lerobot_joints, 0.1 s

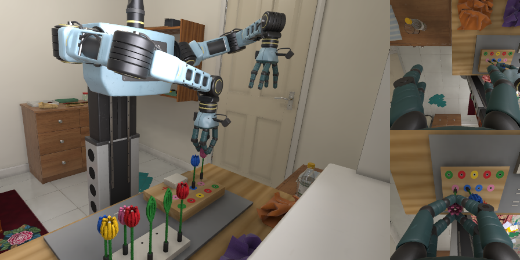R joints 87 3 -103 97 -95 77 3, 352 76 180, -1 0 -100, 1 -100 0, 0, tips 19 -4 131, 19 7 131, -19 5 131, -19 -5 131. L joints 135 67 -118 108 -70 98 -52, 428 316 405, 0 0 -100, 0 -100 0, 112, tips 19 66 131, 19 -66 131, -19 -66 131, -19 66 131. Torso joints 785. Base. Camera 825 -554 465, -61 74 -27, 76 65 7
{"right_j1.pos": 86.9, "right_j2.pos": 3.1, "right_j3.pos": -103.2, "right_j4.pos": 96.5, "right_j5.pos": -94.5, "right_j6.pos": 77.0, "right_j7.pos": 3.5, "right_grip.pos": 0, "right_thumb_x.pos": 19.2, "right_thumb_y.pos": -3.8, "right_thumb_z.pos": 130.5, "right_index_x.pos": 18.6, "right_index_y.pos": 6.5, "right_index_z.pos": 130.8, "right_middle_x.pos": -18.6, "right_middle_y.pos": 5.4, "right_middle_z.pos": 131.1, "right_ring_x.pos": -18.6, "right_ring_y.pos": -5.0, "right_ring_z.pos": 131.0, "left_j1.pos": 134.7, "left_j2.pos": 66.7, "left_j3.pos": -118.3, "left_j4.pos": 107.8, "left_j5.pos": -70.2, "left_j6.pos": 97.9, "left_j7.pos": -51.8, "left_grip.pos": 100, "left_thumb_x.pos": 18.6, "left_thumb_y.pos": 66.1, "left_thumb_z.pos": 131.0, "left_index_x.pos": 18.6, "left_index_y.pos": -66.1, "left_index_z.pos": 131.0, "left_middle_x.pos": -18.6, "left_middle_y.pos": -66.1, "left_middle_z.pos": 131.0, "left_ring_x.pos": -18.6, "left_ring_y.pos": 66.1, "left_ring_z.pos": 131.0, "t1.pos": 784.8, "forward.pos": 0.0, "left.pos": 0.0, "turn_left.pos": 0.0}

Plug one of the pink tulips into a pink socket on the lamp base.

{"right_j1.pos": 86.8, "right_j2.pos": 3.3, "right_j3.pos": -103.3, "right_j4.pos": 96.7, "right_j5.pos": -94.6, "right_j6.pos": 76.9, "right_j7.pos": 3.3, "right_grip.pos": 0, "right_thumb_x.pos": 19.0, "right_thumb_y.pos": 10.5, "right_thumb_z.pos": 123.2, "right_index_x.pos": 18.6, "right_index_y.pos": -15.5, "right_index_z.pos": 118.5, "right_middle_x.pos": -18.6, "right_middle_y.pos": -17.4, "right_middle_z.pos": 117.9, "right_ring_x.pos": -18.6, "right_ring_y.pos": 17.6, "right_ring_z.pos": 117.7, "left_j1.pos": 134.7, "left_j2.pos": 66.7, "left_j3.pos": -118.3, "left_j4.pos": 107.9, "left_j5.pos": -70.2, "left_j6.pos": 97.9, "left_j7.pos": -51.7, "left_grip.pos": 100, "left_thumb_x.pos": 18.6, "left_thumb_y.pos": 66.1, "left_thumb_z.pos": 131.0, "left_index_x.pos": 18.6, "left_index_y.pos": -66.1, "left_index_z.pos": 131.0, "left_middle_x.pos": -18.6, "left_middle_y.pos": -66.1, "left_middle_z.pos": 131.0, "left_ring_x.pos": -18.6, "left_ring_y.pos": 66.1, "left_ring_z.pos": 131.0, "t1.pos": 784.8, "forward.pos": 0.0, "left.pos": 0.0, "turn_left.pos": 0.0}
